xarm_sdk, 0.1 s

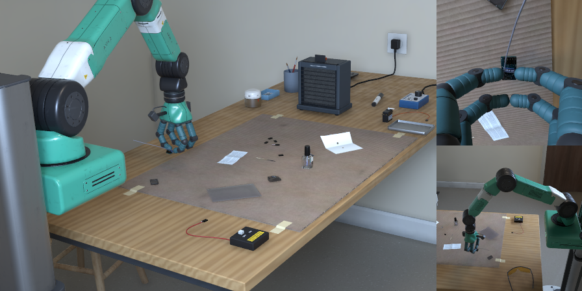R 604 115 60, 0 0 -100, 19 98 0, 12, tips 18 -14 131, 18 14 131, -18 8 128, -18 -8 128. Camera -916 -1122 752, 77 55 -33, 57 -82 -4
arm.set_servo_cartesian([603.9, 115.4, 59.8, 179.7, 0.0, 169.3])
arm.set_gripper_position(81)
arm.move_thumb(18.4, -13.7, 131.1)
arm.move_index(18.4, 14.2, 131.0)
arm.move_middle(-18.4, 8.1, 127.8)
arm.move_ring(-18.4, -7.7, 128.1)

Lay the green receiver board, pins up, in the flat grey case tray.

arm.set_servo_cartesian([588.0, 112.1, 63.8, 180.2, -0.2, 154.3])
arm.set_gripper_position(0)
arm.move_thumb(18.4, -9.7, 128.8)
arm.move_index(18.4, 7.1, 127.7)
arm.move_middle(-18.4, 8.4, 127.9)
arm.move_ring(-18.4, -8.4, 128.2)
